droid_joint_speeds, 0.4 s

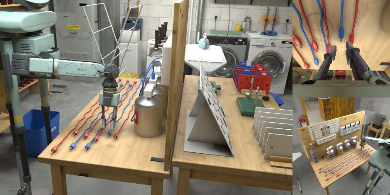R joints 83 108 -91 111 96 -88 116, 640 -254 865, 0 -21 -98, 100 3 0, 28. Torso joints 614. Base. Camera 994 -1383 1458, -15 92 -36, 98 17 3

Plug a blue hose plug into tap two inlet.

[-0.01, -0.01, -0.02, 0.00, -0.02, 0.00, 0.05, 0.77, 0.000, 0.000, 0.000, 0.000]
